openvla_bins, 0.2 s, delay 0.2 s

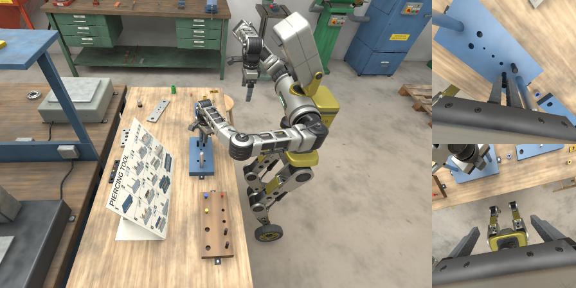R 136 -241 1046, -5 69 73, -7 -73 68, 110. L -60 -22 1172, -6 69 73, -55 -63 55, 11. Base. Camera 921, 5 -68 -73

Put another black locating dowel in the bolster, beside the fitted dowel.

128 128 128 128 128 128 255 128 130 131 128 128 128 0 128 128 128
